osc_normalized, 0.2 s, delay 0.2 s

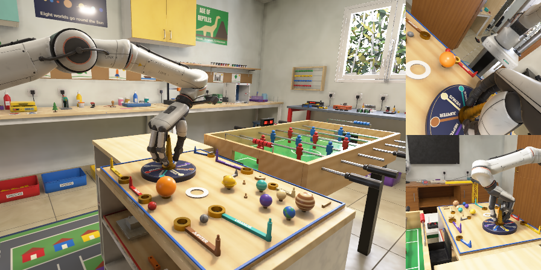R 663 52 842, 1 3 -100, -98 -19 -1, 29, tips 21 42 176, 34 92 177, 9 92 177, -14 59 82, -31 59 74. Base. Camera 292 -677 1101, 56 80 -21, 82 -57 2

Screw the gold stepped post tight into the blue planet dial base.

[0.000, 0.007, -0.003, -0.001, -0.003, 0.627, 0.52, 0.000, 0.000, 0.000, 0.000, 0.000, 0.000, 0.000, -0.007, 0.003, 0.000, -0.005, 0.019, 0.002, -0.004, 0.015, 0.000, 0.000, 0.000]
